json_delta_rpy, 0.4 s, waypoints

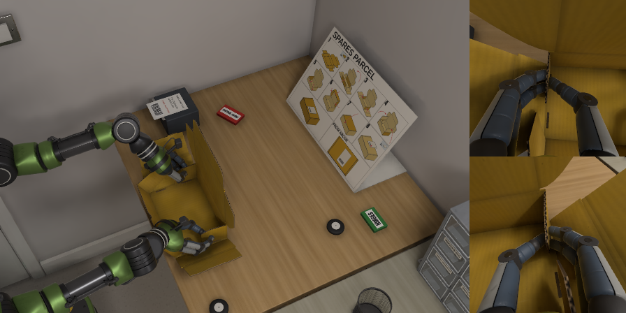R 609 -109 791, 83 -9 -55, -11 -99 0, 0, tips 0 -7 145, 12 8 145, -12 7 146. L 627 113 816, 56 6 -83, -3 -100 -9, 0, tips 0 7 144, 12 -7 146, -12 -6 146. Base. Camera 354 -854 2121, 26 57 -78, 91 -42 0

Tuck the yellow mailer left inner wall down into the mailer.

{"right": {"position": {"x": 0.7, "y": 0.1, "z": -4.7}, "thumb": {"thumb_x": 0.0, "thumb_y": -2.1, "thumb_z": 0.0}, "index": {"index_x": 0.0, "index_y": 1.1, "index_z": 0.0}, "middle": {"middle_x": 0.0, "middle_y": 1.2, "middle_z": 0.0}}, "left": {"position": {"x": 0.0, "y": -0.2, "z": 0.1}, "rotation": {"roll": 0.0, "pitch": 0.0, "yaw": -0.1}, "thumb": {"thumb_x": 0.0, "thumb_y": -27.0, "thumb_z": -17.0}, "index": {"index_x": 0.0, "index_y": 23.2, "index_z": -13.1}, "middle": {"middle_x": 0.0, "middle_y": 20.6, "middle_z": -11.8}}, "base": {"forward": 0.1, "left": 0.0, "turn_left": 0.0}}
